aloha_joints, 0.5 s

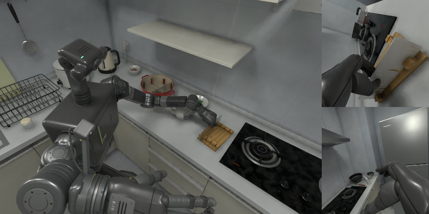R joints 80 77 -18 122 -107 77 -96, 410 -326 575, 67 54 -50, 74 -55 39, 96, tips 15 -12 123, 21 106 124, 4 106 125, -13 107 122, -28 104 102. L joints 30 36 -14 89 38 -56 -35, 601 358 66, 39 32 -86, -78 61 -12, 0, tips 16 -43 122, 21 -56 124, 5 -56 124, -9 -38 58, -21 -38 54. Torso joints 299. Base. Camera 385 -479 907, -11 74 -66, 98 17 3
[0.520, 0.636, -0.248, 1.549, 0.662, -0.977, -0.610, 0.00, 0.016, -0.043, 0.122, 0.021, -0.056, 0.124, 0.005, -0.056, 0.124, -0.009, -0.038, 0.058, -0.021, -0.038, 0.054, 1.402, 1.342, -0.309, 2.123, -1.864, 1.347, -1.667, 1.00, 0.015, -0.012, 0.123, 0.021, 0.106, 0.124, 0.004, 0.106, 0.125, -0.013, 0.107, 0.122, -0.028, 0.104, 0.102, 0.299, 0.000, 0.000, 0.000]

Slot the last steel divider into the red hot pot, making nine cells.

[0.637, 0.694, -0.230, 1.668, 0.713, -1.181, -0.545, 0.00, 0.018, -0.059, 0.114, 0.021, -0.049, 0.122, 0.005, -0.050, 0.121, -0.009, -0.038, 0.058, -0.021, -0.037, 0.055, 1.401, 1.343, -0.309, 2.124, -1.864, 1.346, -1.667, 1.00, 0.015, -0.012, 0.123, 0.021, 0.106, 0.124, 0.004, 0.106, 0.125, -0.013, 0.107, 0.122, -0.028, 0.104, 0.102, 0.299, 0.000, 0.000, 0.000]
